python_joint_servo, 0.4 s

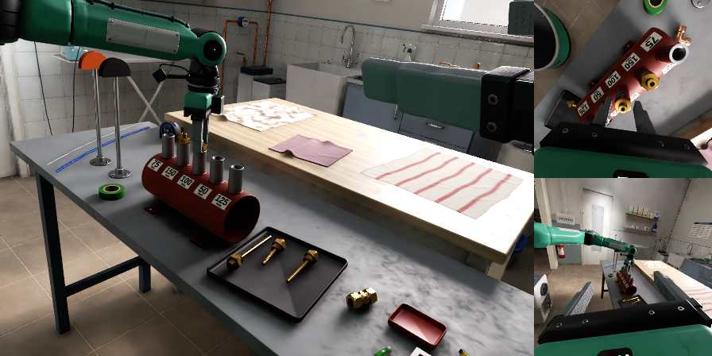R joints 37 25 -14 128 -88 65 -36, 480 -51 1282, 15 99 -7, 94 -12 33, 110. L joints 83 59 -90 64 89 -83 141, 660 579 990, 0 0 -100, 68 73 0, 39. Torso joints 715. Camera 247 -172 1291, 58 71 -40, 80 -60 11
right.servo_j([0.640, 0.438, -0.248, 2.232, -1.531, 1.137, -0.634])
right.gripper.move(0.110)
left.servo_j([1.449, 1.038, -1.575, 1.112, 1.561, -1.446, 2.462])
left.gripper.move(0.039)
torso.move(0.715)

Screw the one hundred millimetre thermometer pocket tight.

left.servo_j([1.442, 1.035, -1.566, 1.105, 1.558, -1.450, 2.252])
left.gripper.move(0.000)
